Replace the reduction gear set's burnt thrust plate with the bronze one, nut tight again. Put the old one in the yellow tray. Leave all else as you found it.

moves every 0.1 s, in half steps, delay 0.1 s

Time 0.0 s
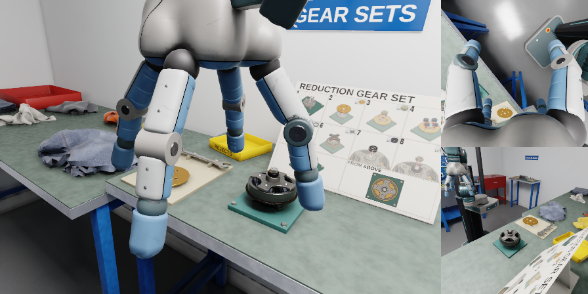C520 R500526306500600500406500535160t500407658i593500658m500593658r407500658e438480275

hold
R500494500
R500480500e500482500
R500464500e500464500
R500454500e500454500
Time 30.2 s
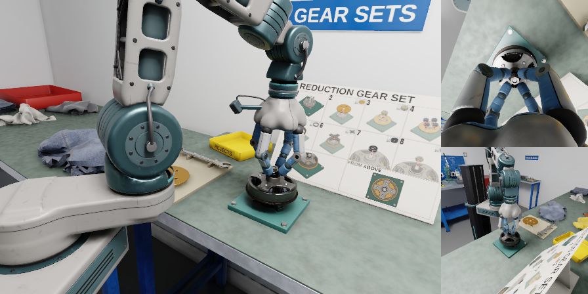C520 R536564392500600500576500565026t500477657i522500658m500523658r478500657e479469359

R500500500500612500500
R499500502500612500500
R499500502500612500500
R500500500500612500500
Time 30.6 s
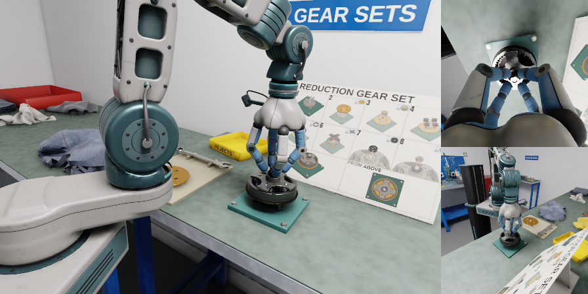C520 R536564393500600500599500489026t500477657i522500658m500523658r478500657e478469362

R500500500500610500500
R498500499500610500500
R498500499500612500500
R500500500501612498500e493500512
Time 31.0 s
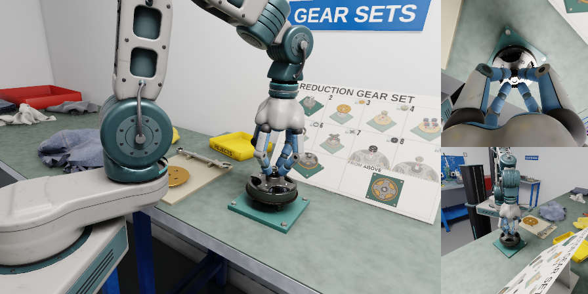C520 R536564392500600500560500420026t500477657i522500658m500523658r478500657e476469367

R500500500501612498500
R501498498500612500500
R500498500500604500500t500504500i495500500m500494500r505500500
R501500503500568500500
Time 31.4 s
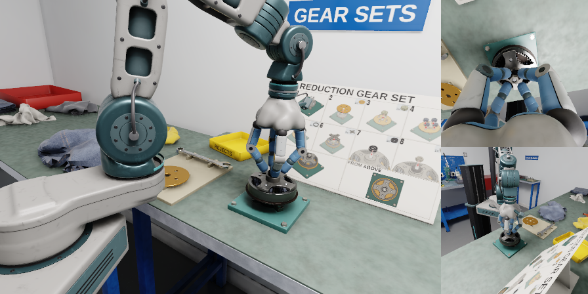C520 R536564392500600500482500402026t500477657i522500658m500523658r478500657e474469370

R500500500500528500500t500504500i495500500m500494500r505500500
Rt500504500i495500500m500494500r505500500
Rt500499500i495500500m500499499r505500500
R500500500500502500500i499500500r503500500
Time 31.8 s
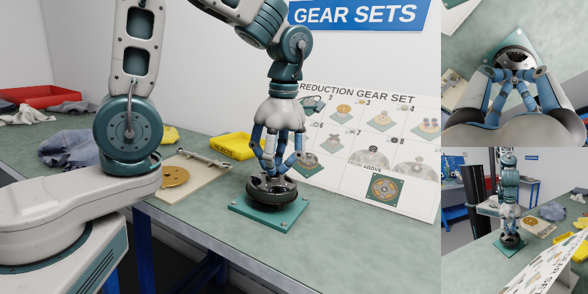C520 R536564392500600500453500412017t500481658i517500658m500517658r483500658e474469371

R500500500500496500500t500504498i494500497m500492496r505500497
R500502500500456500500t500509496i488500493m500486493r511500493
R500500500498412499500t500511495i484500491m500482491r515500491
R500500500500390500500
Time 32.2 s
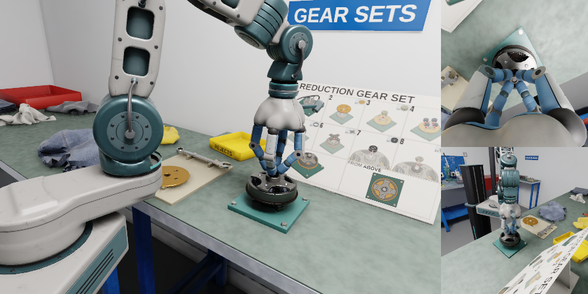C520 R536564392500600500464500407015t500482657i516500658m500516657r484500657e474469371

R500500500500388500500e510500478
R500498500500388500500
R500498500500386500500
R499500502500386500500
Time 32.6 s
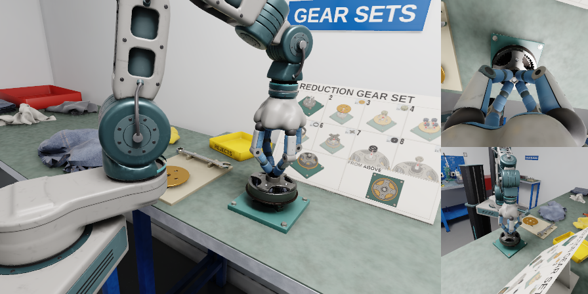C520 R536564392500600500542500409014t500482657i516500657m500516657r485500657e475469367

R498500499500386500500
R498498499499388502500
R498498499499388502500
R498500499500388500500e512500477
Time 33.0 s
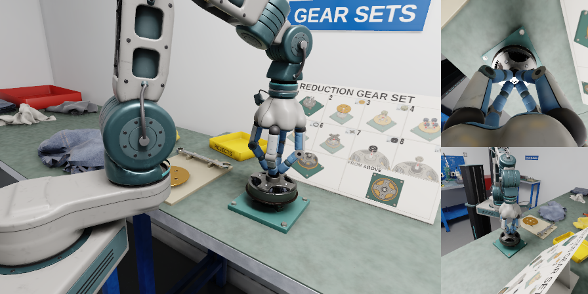C520 R536564392500600500595500470014t500483657i516500657m500516657r485500657e477469364

R498500499500386500500
R498498499499386502500
R498498499499388502500
R498500499500388500500
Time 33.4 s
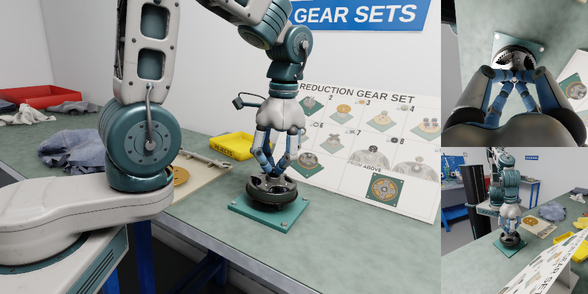C520 R536564393500600500586500550014t500483657i516500657m500516657r485500657e479469359

R498500499500388500500
R498498499500388500500m500483491r513500493
R498498499500388500500
R499498497500386500500
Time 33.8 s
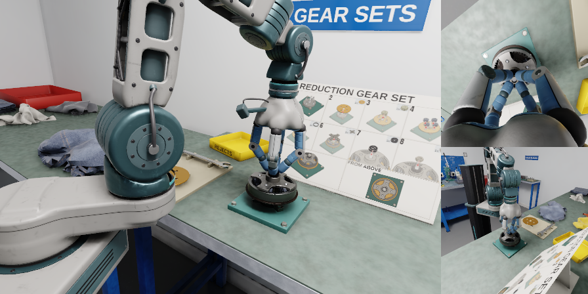C520 R536564393500600500522500598014t500483657i515500657m500516657r485500657e481469356

R499500497498386499500
R499500497498388499500
R501498498500388500500
R501498498500388500500
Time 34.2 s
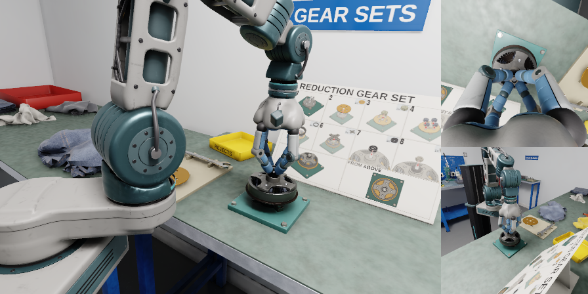C520 R536564393500600500443500582014t500483657i515500657m500516657r484500657e483469353

R501498498500388500500
R501498498500388500500
R501500498500394500500
R500500500500432500500
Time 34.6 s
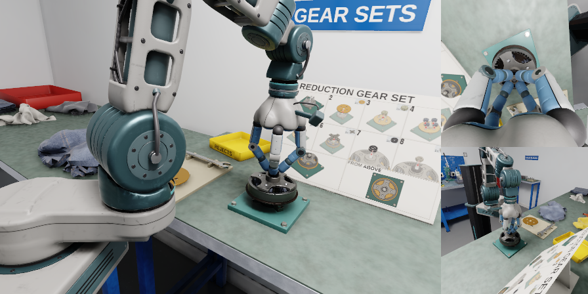C520 R536564393500600500401500514014t500483657i515500657m500516657r484500657e484470351

hold
hold
hold
Rt500505498i493500497m500491496r507500497
R500498500500502500500t500501500i501500500m500501500r501500500
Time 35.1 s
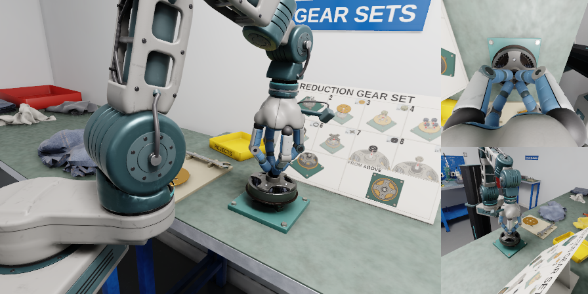C520 R536564393500600500401500484014t500483657i515500657m500516657r485500657e485470350

Rt500498500i502500500m500502500r498500500
R501500498500510500500t500496500i504500500m500504500r496500500
R501500498501548498500e499500497
R500500500501588498500
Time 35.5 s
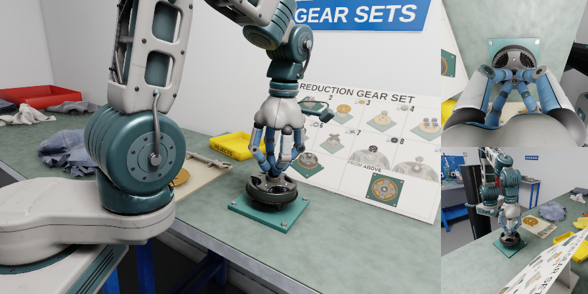C520 R536563392499600500401499487019t500480657i518500658m500518658r482500657e485470350

R500500500500608500500t500500499i503500500m500503500r498500500
R499500502499612502500t500501500r498500500
R499500502499612502500t500500501
R500500500500612500500t500499501
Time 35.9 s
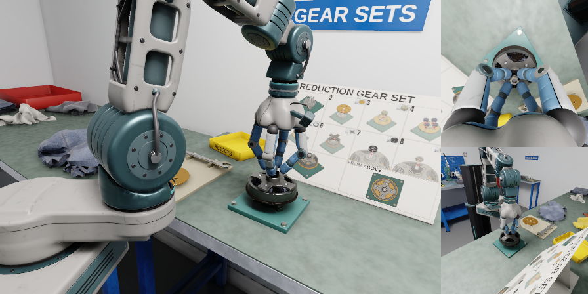C520 R536563392500600500417500555024t500479656i521500658m500522658r479500657e484469352

R500500500500612500500r499500500
R500500500500612500500
R500500500500610500500
R498500499500610500500e494500508
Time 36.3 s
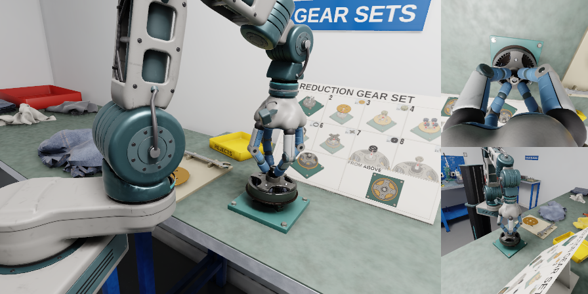C520 R536563392500600500484500599026t500478657i522500658m500522658r478500657e482469355

R500500500500612500500
R500500500500612500500
R499500502500612500500
R500500500500612500500
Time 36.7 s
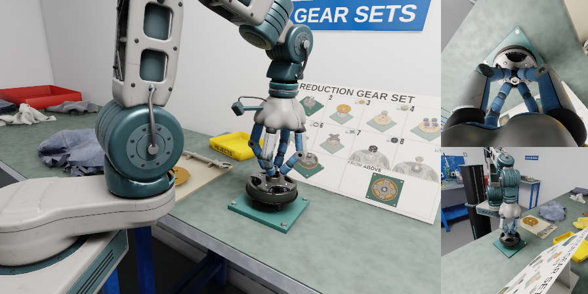C520 R536564392500600500561500579026t500478657i522500658m500522658r478500657e480469357

R501500498500612500500
R500500500500612500500
R499500502500612500500
R500500500500612500500
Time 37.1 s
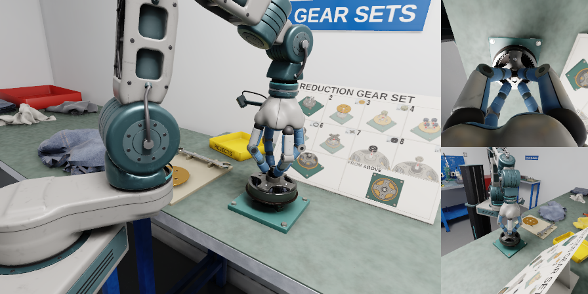C520 R536564392500600500600500509026t500478657i522500658m500522658r478500657e478469361

R500500500500612500500
R500500500500612500500e493500512
R498500499500610500500
R501500498500610500500
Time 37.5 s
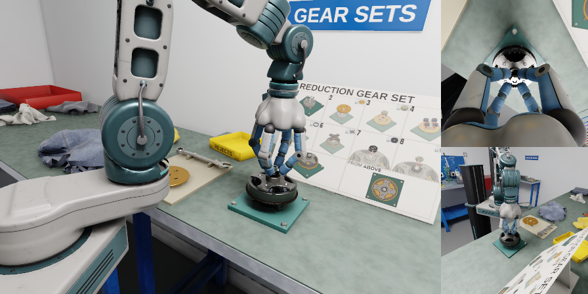C520 R536564393500600500575500433026t500478657i522500658m500522658r478500657e476469365

R500500500500612500500
R499500502500612500500
R500498500501612498500
R500498500500604500500t500505500i495500500m500494500r505500500
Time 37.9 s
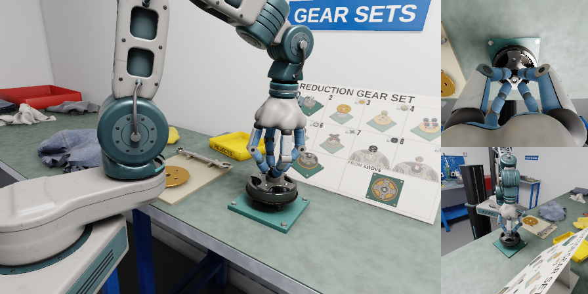C520 R536564392499600500503500400026t500478657i522500658m500522658r478500657e475469369

R500500500500568500500
R500500500t500505500i495500500r505500500
R498500499498506499500t500501500i495500500m500494500r505500500
Ri495500500m500499500r505500500
